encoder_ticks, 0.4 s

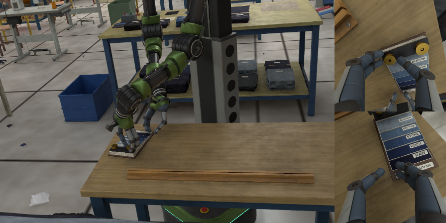R joints -51 -3 77 34 -25 85, 418 149 889, 63 17 -76, 27 -96 1, 24, tips 0 -21 145, 12 20 147, -12 20 146. L joints 6 21 60 38 -85 82, 580 211 907, 0 5 -100, 5 -100 -5, 30, tips 0 24 145, 12 -23 147, -12 -23 147. Torso joints 822. Base. Camera 1218 1368 1670, -53 -73 -44, -77 63 -12
1472,2019,2923,2433,1759,3018,24,0,-21,145,12,20,147,-12,20,146,2113,2282,2733,2475,1086,2982,30,0,24,145,12,-23,147,-12,-23,147,822,0,0,2048

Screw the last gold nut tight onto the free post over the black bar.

1474,2021,2913,2452,1762,3001,27,0,-21,145,12,20,147,-12,25,149,2075,2170,2890,2306,1450,3657,29,0,24,145,12,-23,147,-12,-22,147,821,0,0,2048
